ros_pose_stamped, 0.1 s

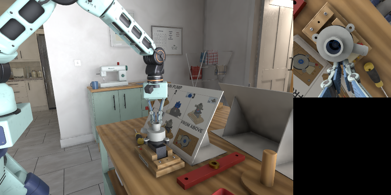R 576 -79 123, 0 0 -100, -88 47 0, 7. Base. Camera 287 -657 374, 39 90 -20, 91 -40 -4
pose: {position: {x: 0.5756, y: -0.0790, z: 0.1232}, orientation: {x: 0.515, y: -0.857, z: -0.002, w: 0.002}}
gripper: {position: 0.0072}
base: {forward: 0.0000, left: 0.0000, turn_left: 0.000}

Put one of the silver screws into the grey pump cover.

pose: {position: {x: 0.5757, y: -0.0790, z: 0.1203}, orientation: {x: 0.515, y: -0.857, z: -0.002, w: 0.002}}
gripper: {position: 0.0005}
base: {forward: -0.0001, left: 0.0001, turn_left: 0.000}
